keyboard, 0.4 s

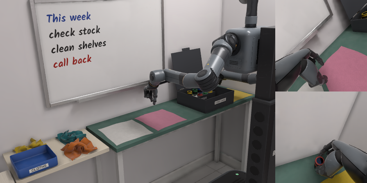R 625 706 2265, -43 90 12, 17 -6 98, 15, tips 15 25 123, 25 69 125, 6 44 68, -13 41 60. L 64 598 1653, 0 100 2, 41 2 -91, 20, tips 17 -21 124, 26 -71 125, 6 -44 75, -13 -40 67. Base. Camera 740, -1 30 95, 100 5 0

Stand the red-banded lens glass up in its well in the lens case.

R> d3 r20 s5 x14 thumb 1 0 0 middle 0 0 -4 ring 0 1 -3
